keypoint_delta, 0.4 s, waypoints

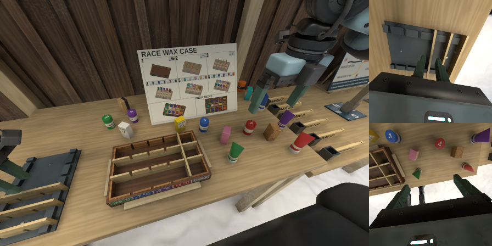R 231 209 279, 0 100 0, 96 0 27, 110. L -412 336 129, 1 100 -1, 20 -1 -98, 25. Base. Head -16 45. Camera 426, 0 71 71, 100 0 0

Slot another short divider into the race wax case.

R501501500500501501500501501 L483514494501500501495500499 B499500500
